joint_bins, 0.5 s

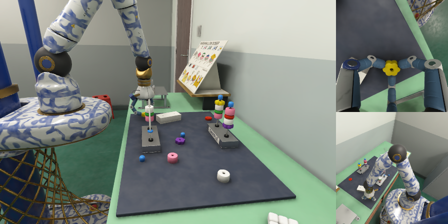R joints 0 30 24 132 -29 23 -65, 373 124 27, 0 0 -100, -40 92 1, 32, tips 0 -24 132, 20 12 131, -21 12 131. Torso joints 507. Base. Camera 361 -712 353, 14 93 -35, 99 -14 2

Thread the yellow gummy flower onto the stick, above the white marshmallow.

203 81 171 130 174 169 45 31 128 128 128 128 128 128 128 128 128 128 128 128 128
